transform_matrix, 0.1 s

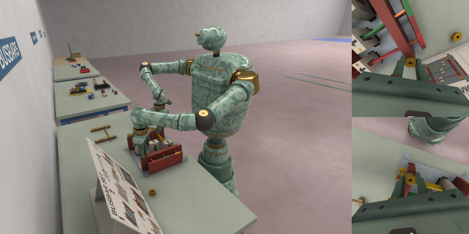R 359 -122 956, 0 0 -100, -53 85 0, 28. L 556 99 956, 0 0 -100, 63 78 0, 28. Base. Camera 785 874 1532, -43 -79 -43, -88 48 -2
right matrix: -0.850 -0.526 0.001 0.359 -0.526 0.850 0.000 -0.122 -0.001 -0.001 -1.000 0.956; gripper: 0.028
left matrix: -0.779 0.626 0.003 0.556 0.626 0.779 -0.001 0.099 -0.003 0.001 -1.000 0.956; gripper: 0.028
base: 0.000 0.000 0.000

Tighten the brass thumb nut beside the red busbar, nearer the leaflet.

right matrix: -0.932 -0.362 0.000 0.360 -0.362 0.932 0.000 -0.122 0.000 0.000 -1.000 0.954; gripper: 0.018
left matrix: -0.646 0.764 0.002 0.556 0.764 0.646 -0.002 0.098 -0.003 0.000 -1.000 0.956; gripper: 0.021
